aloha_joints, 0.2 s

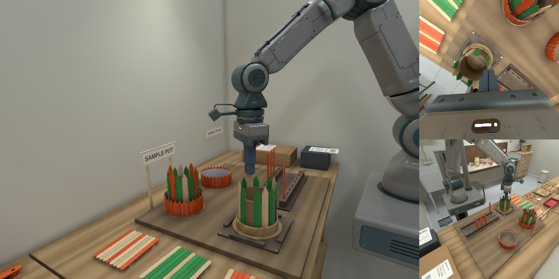R joints -11 21 35 113 -16 51 3, 397 285 156, 0 0 -100, 78 -62 0, 1. Torso joints 479. Camera 110 801 363, 61 -76 -21, -78 -62 -4
[-0.188, 0.365, 0.617, 1.975, -0.275, 0.882, 0.048, 0.01, 0.479]

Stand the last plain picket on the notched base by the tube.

[-0.190, 0.389, 0.619, 1.989, -0.300, 0.852, 0.071, 0.00, 0.479]
